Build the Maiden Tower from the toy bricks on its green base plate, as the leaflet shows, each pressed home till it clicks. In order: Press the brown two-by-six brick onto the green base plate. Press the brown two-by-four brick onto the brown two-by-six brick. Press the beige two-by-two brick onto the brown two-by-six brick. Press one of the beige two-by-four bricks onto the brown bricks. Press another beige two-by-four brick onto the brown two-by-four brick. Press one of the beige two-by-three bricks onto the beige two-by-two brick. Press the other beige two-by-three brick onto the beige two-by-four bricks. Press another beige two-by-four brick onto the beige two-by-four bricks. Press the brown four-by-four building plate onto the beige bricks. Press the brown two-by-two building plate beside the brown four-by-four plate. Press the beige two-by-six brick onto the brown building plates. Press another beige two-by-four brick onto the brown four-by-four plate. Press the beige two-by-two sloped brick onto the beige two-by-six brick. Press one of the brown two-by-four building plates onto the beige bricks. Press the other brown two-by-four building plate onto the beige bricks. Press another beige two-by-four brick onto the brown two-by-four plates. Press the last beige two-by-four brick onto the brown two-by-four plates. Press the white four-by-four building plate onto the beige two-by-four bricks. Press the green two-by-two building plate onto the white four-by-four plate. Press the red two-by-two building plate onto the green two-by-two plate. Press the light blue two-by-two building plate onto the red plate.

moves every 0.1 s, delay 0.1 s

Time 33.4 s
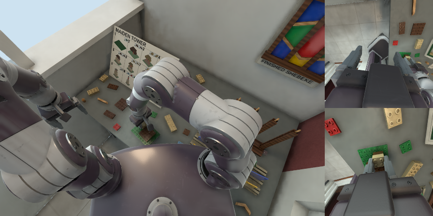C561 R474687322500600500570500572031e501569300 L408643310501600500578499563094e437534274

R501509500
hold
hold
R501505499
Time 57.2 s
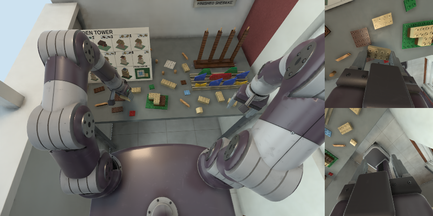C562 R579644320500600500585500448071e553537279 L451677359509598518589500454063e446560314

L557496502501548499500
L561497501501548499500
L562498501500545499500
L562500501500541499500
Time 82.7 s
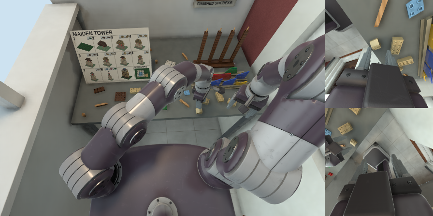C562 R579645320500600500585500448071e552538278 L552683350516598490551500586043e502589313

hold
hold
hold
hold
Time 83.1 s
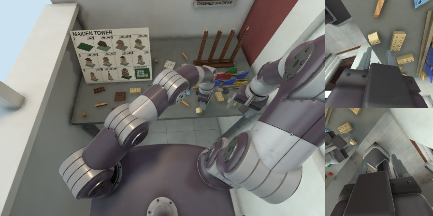C562 R579645320500600500585500448071e552538278 L556684350518598490548500588043e504591313

B500499500
B501493500
B503480500
B505466499
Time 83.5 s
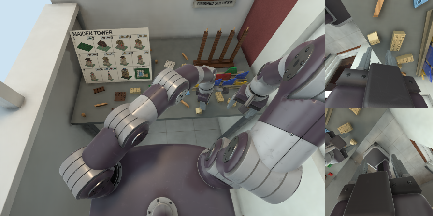C562 R579645320501600500585500448071e553538279 L556683350519598490548500588043e505591313

B507455499
B509446499
B509442499
B509442499
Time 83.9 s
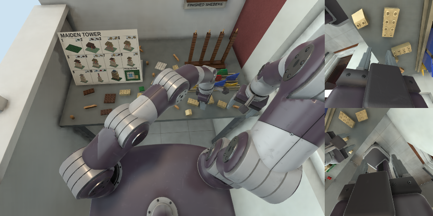C562 R579645320501600500585500448071e553538279 L556684350519598490548500588043e504591313

B508446499
B507454499
B505465500
B504479500
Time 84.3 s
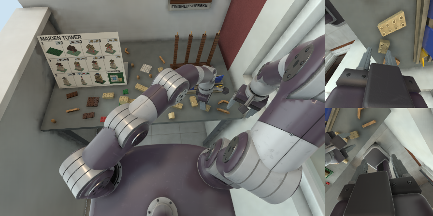C562 R578645320500600500585500448071e551538278 L555684350518598490548500588043e502591312

hold
hold
hold
hold
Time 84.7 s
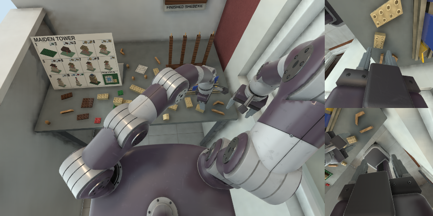C562 R578645320500600500585500448071e552538278 L555684350518598490548500588043e503591312

hold
hold
hold
hold
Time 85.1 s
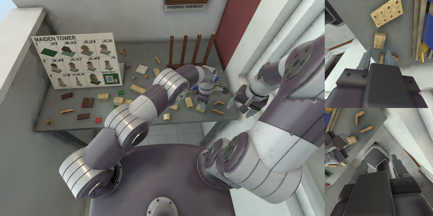C562 R579645320500600500585500448071e552538278 L555684350518598490548500588043e503591313

L496503500500499500500
L494508500500498500500
L493511501500498500500
L493511501500498500500
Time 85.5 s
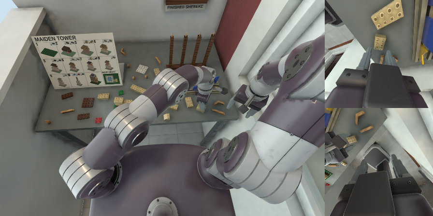C562 R579645320500600500585500448071e552538278 L555685350518598490547500589043e503592313

L495513500
L498515500
L500513500
L500508499
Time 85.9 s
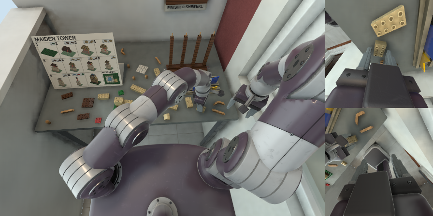C562 R579645320500600500585500448071e552538278 L553691350518598490545500589043e503596314

L499503499
L499500499
hold
L499499499500499500460
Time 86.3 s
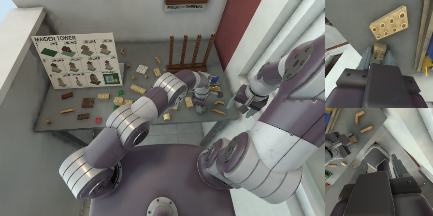C562 R579645320500600500585500448071e552538278 L553694350518598490545500589043e503598314

L499499499500500500460
L499499499500500500463
hold
hold
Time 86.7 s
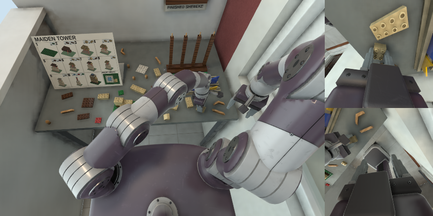C562 R579645320500600500585500448071e552538278 L553694350518598490545500590031e503598314

hold
L500487499
L498476499
L489474500
L478480500500499500500
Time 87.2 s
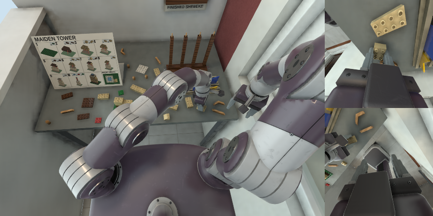C562 R579645320500600500585500448071e552538278 L553689350519598491544500590031e503594314

L463483501500497500500
L450484502500496500500
R499499499 L442486502500495501500
L439488502499494501500
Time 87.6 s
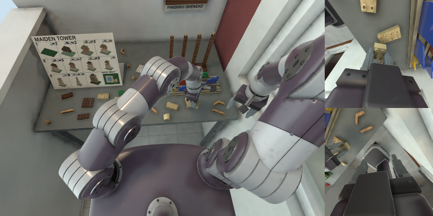C562 R579645320500600500585500448071e552538278 L539682351520598492541499591031e495580315

L438489502499493501500
L439490502500493501500
L439491502500492501500
L437492502500492501500
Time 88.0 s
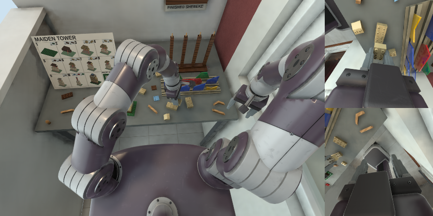C562 R579645320500600500585500448071e553538278 L514677352521598494532499595031e481568316

L437492502499492501500
L438493502499492501500
L438494503500493501500
L437495502500493501500
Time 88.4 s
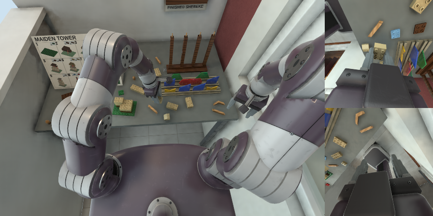C562 R579645320500600500585500448071e553538278 L489674353521598496521500598031e466562316

L437496502500493501500
L441498502500494501500
L447501502500496501500
L456503502500497501500
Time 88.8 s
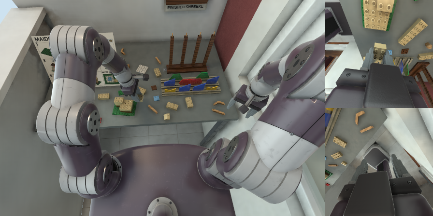C562 R579645320500600500585500448071e553538278 L463672354522598498511499599031e450559316

L470506501
L483508500500499501500
L492506500500499501500
L497502499
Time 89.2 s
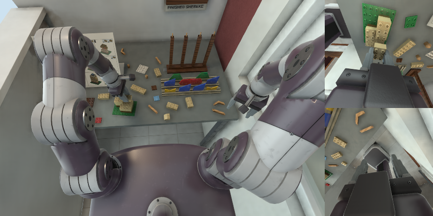C562 R579645320500600500585500448071e553538278 L450675355521598498509500600031e443561317

hold
hold
L502504499
L504508499
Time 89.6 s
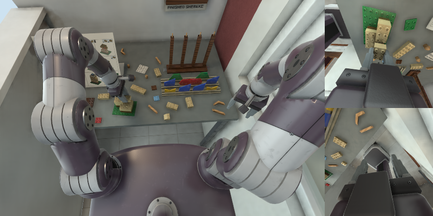C562 R579645320500600500585500448071e553538278 L449675355521598498508500600031e442561317

L503510499
L501509499
L499508499
L498507499
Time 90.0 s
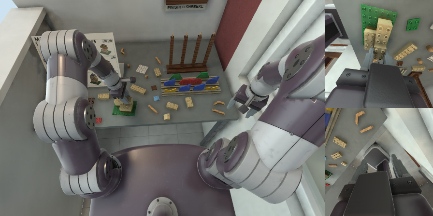C562 R579645320500600500585500448071e553538278 L450680355521598498508500600031e442564319

L498504500
L499503500
L500503499
L500505499
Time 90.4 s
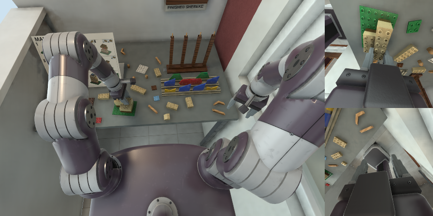C562 R579645320500600500585500448071e553538278 L450682355521598498508500600031e442566320

L500507499499500499500
L500509499499500498500
L500510499500500498500
L500511498501500499500
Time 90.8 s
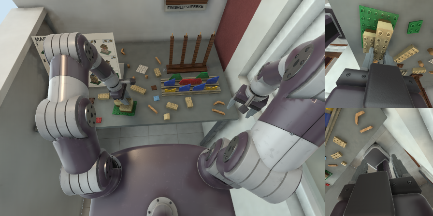C561 R579645320500600500585500448071e553538279 L449683356522598498508500600031e441567321

L500512498502500502500
L500511498501500504500
L500511498499500504500
L500510498498500502500
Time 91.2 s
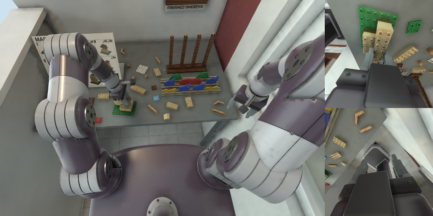C561 R579645320500600500585500448071e553538279 L449683356521598500508498600031e442567321

L500505498498500500500
L500501498499500499500
L500500498
hold
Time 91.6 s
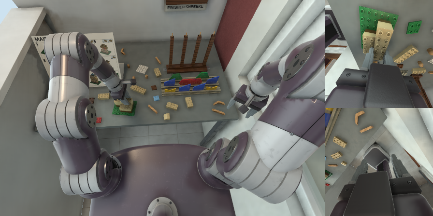C562 R579645320500600500585500448071e553538279 L449683355520598499508499600031e442567321

hold
L500500498500500499515
L500500498499500499509
L500500499
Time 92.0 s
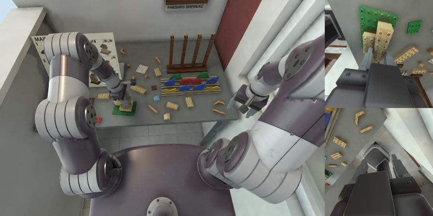C562 R579645320500600500585500448071e553538278 L450683355520598499508499600045e442567320

L500499500500500499500
hold
hold
hold
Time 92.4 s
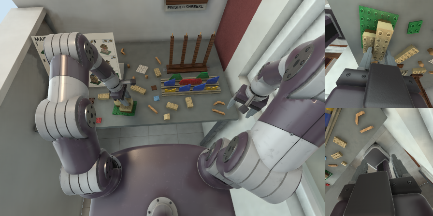C562 R579645320500600500585500448071e553538278 L450683355521598499508500600040e442567320

L500489499
L503479498500502500500
L516479496500510501500
L532486493500520502536
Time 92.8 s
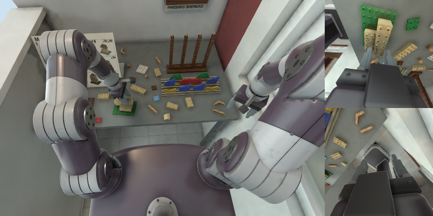C562 R579645320500600500585500448071e553538278 L451678355521598498510499599040e443564318

L546492491501532502500
L552496489501541502500
L552498490502546502500
L549499492502548502500
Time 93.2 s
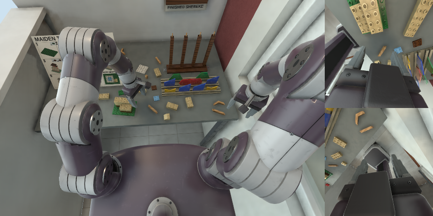C562 R579645320500600500585500448071e553538278 L470675351514599491557500582076e455561317

L545501494503548502500
L543502496503548501500
L542502499503548500500
L541502501504548500500
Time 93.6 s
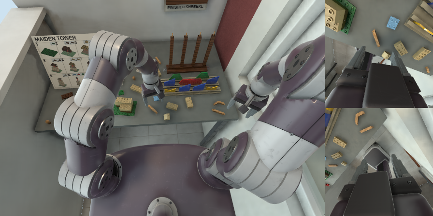C562 R579645320501600500585500448071e553538278 L489676350503599488597500526076e470563316

L541503502504548499500
L541503503504547498500
L541503506503547498500
L543504508503547498500
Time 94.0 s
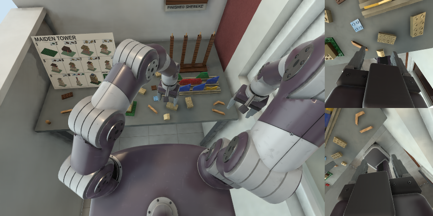C562 R579645320500600500585500448071e553538278 L507677351497600494590500457076e482568314

L546505510503547497500
L548507512503545496500
L546508513502539496500
L541510512501531497500
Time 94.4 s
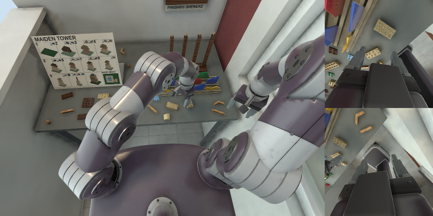C562 R579645320500600500585500448071e552538278 L526680356498600499543500410076e493577314

L529511509501520498500
L516511505501510498500
L506507501
L501502499
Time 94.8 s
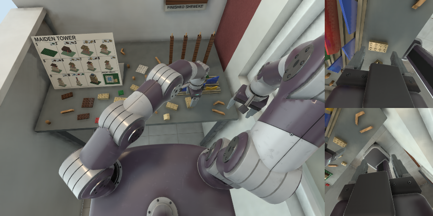C562 R579645320500600500585500448071e552538278 L537684359499600499518499402076e499589315

hold
hold
L496507501
L493515502501501500500
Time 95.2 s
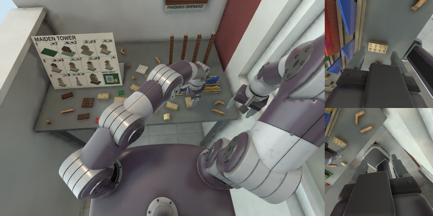C562 R579645320500600500585500448071e552538278 L537685360500600500519500402076e499590315

L494519501
L497518500
L499513500
L499508499
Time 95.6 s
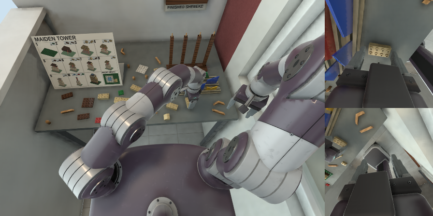C562 R579645320500600500585500448071e552538278 L535693360500600500518500402076e499594316

hold
hold
hold
L499500499500500500460
L499500499500500500460
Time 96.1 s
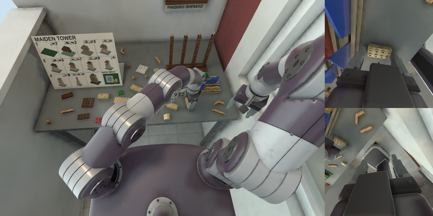C562 R579645320500600500585500448071e552538278 L535694360500600500518500402076e500596316

L500499499500500500460
L500498499500500499490
L499499499500500499490
L499499500500500500490
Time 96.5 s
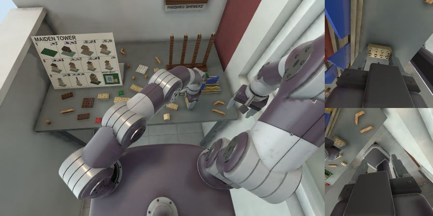C562 R579645320500600500585500448071e552538278 L536694360500600500518500402063e499596316

hold
hold
hold
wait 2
L499488499
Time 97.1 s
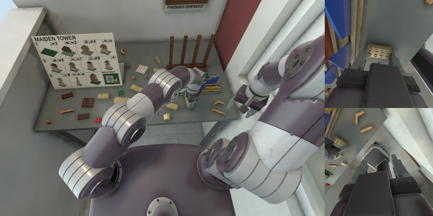C562 R579645320500600500585500448071e552538278 L536694360500600500518500402063e499596317

L497477498500499500500
L490474497500497500500
L479479496500495500500
L464481495500490500500
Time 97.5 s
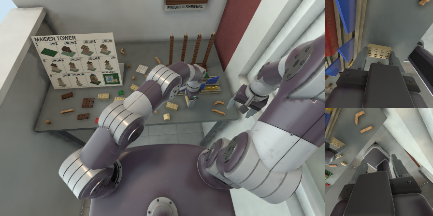C562 R579645320500600500585500448071e552538278 L534687360500600501519500402063e498589316

L452483492499484500500
L444485491499479501500
L441487490499475501500
L439488490499471501500
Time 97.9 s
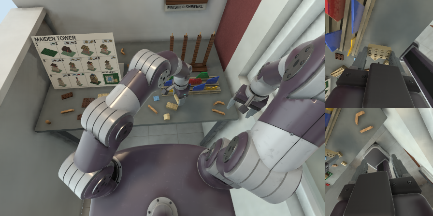C562 R579645320500600500585500448071e553538278 L516681357501600501540500408063e488575315

L440489491499470501500
L439490491499469501500
L439491490500469501500
L439492490500470501500
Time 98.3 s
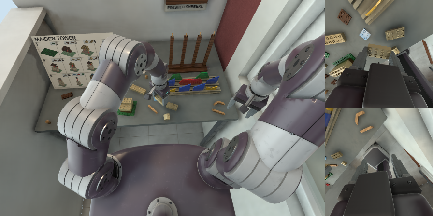C562 R579645320500600500585500448071e553538279 L491676354501600500575499433063e474564314

L439493490500471501500
L439494491499473501500
L441496491499476501500
Re500501500 L448499491500481501500e471493501
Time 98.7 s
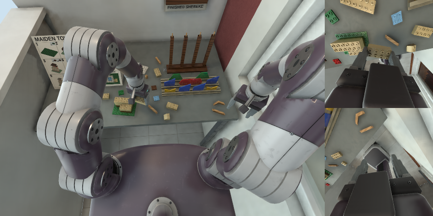C562 R579645320500600500585500448071e553538279 L466673350501600500595499469063e459557312

L456502493500486501500
L470506495500492501500
L483509497500496501500
L493506499500498501500
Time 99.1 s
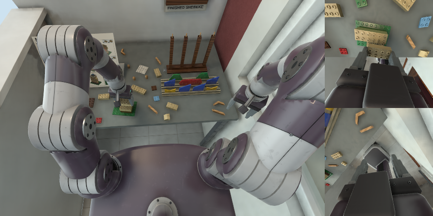C562 R579646320500600500585500448071e553539279 L449675347501600500600499490063e449557312

hold
hold
hold
L499503497
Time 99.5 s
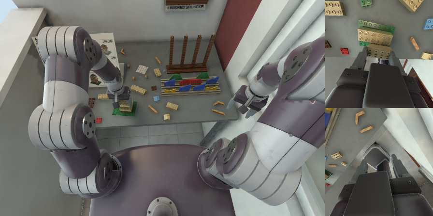C562 R579646320500600500585500448071e553539278 L447676347500600500600500492063e448558313

L499507496500501500500
L499510496
L499509499
L500508500
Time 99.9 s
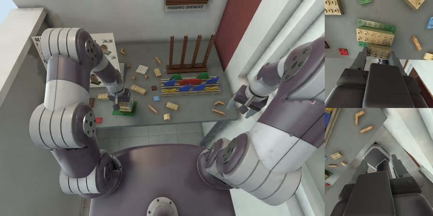C562 R579646320500600500585500448071e553539278 L447680346500600500600500491063e448559314

L500507501
L500505500
L500503499
L500502499
